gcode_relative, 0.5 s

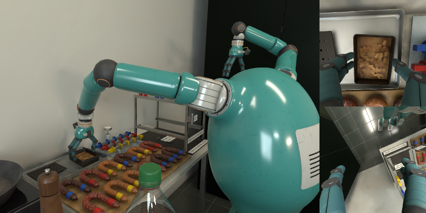R 329 -279 402, 0 0 -100, 0 100 0, 126, tips 0 -75 146, 12 74 147, -12 74 147. L 530 514 40, 16 7 -98, 29 -96 -2, 84, tips 0 52 146, 12 -49 147, -12 -49 147. Base. Camera -476 757 504, 81 -54 -23, -55 -83 1

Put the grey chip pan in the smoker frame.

T2 G91 G1 X0.0 Y-4.7 Z58.6 A-0.5 B-0.1 C4.5 S69.3
